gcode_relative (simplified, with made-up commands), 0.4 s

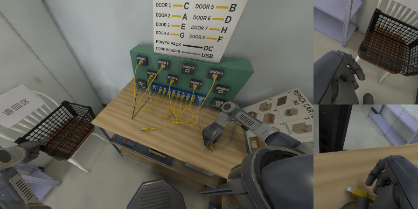R 292 -369 27, -30 -3 -95, -27 96 6, 11, tips 17 28 106, 18 65 108, 6 43 75, -10 40 66, -21 39 60. L 391 470 174, 71 -22 -66, 10 -91 41, 14, tips 17 -27 107, 17 -68 108, 7 -43 74, -10 -40 66, -22 -39 59. Base. Head -9 48. Camera 110 -13 648, 66 -11 -74, -16 -99 0

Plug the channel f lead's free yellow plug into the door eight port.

T1 G91 G1 X-0.3 Y3.6 Z-19.7 A0.7 B-0.7 C0.3 S7.6
T1 M100 (thumb) 0.0 4.2 -0.1
T1 M100 (index) 0.8 -4.1 0.7
T2 G91 G1 X0.0 Y0.0 Z0.0 A0.0 B0.0 C0.0 S13.8
